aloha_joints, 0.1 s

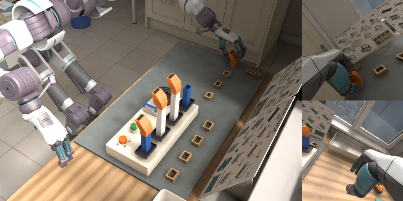R joints 146 92 -92 107 -103 76 -151, 642 -623 236, 0 0 -100, 97 -26 0, 45, tips 22 26 153, 30 90 155, 6 91 155. L joints 112 75 -85 111 34 -41 62, 819 414 67, 39 0 -92, -92 0 -39, 40, tips 21 -28 153, 33 -87 154, 9 -88 154. Torso joints 295. Base. Camera 1240 -1024 1077, -40 62 -68, 83 55 1
[1.949, 1.312, -1.475, 1.937, 0.589, -0.721, 1.083, 0.33, 0.021, -0.028, 0.153, 0.033, -0.087, 0.154, 0.009, -0.088, 0.154, 2.550, 1.610, -1.599, 1.867, -1.805, 1.332, -2.627, 0.37, 0.022, 0.026, 0.153, 0.030, 0.090, 0.155, 0.006, 0.091, 0.155, 0.295, 0.000, 0.000, 0.000]

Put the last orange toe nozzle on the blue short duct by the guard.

[1.999, 1.314, -1.526, 1.938, 0.585, -0.715, 1.097, 0.27, 0.021, -0.032, 0.153, 0.033, -0.086, 0.154, 0.009, -0.086, 0.154, 2.555, 1.609, -1.594, 1.866, -1.802, 1.339, -2.629, 0.37, 0.021, 0.026, 0.153, 0.030, 0.090, 0.154, 0.006, 0.090, 0.155, 0.291, 0.000, 0.000, 0.000]
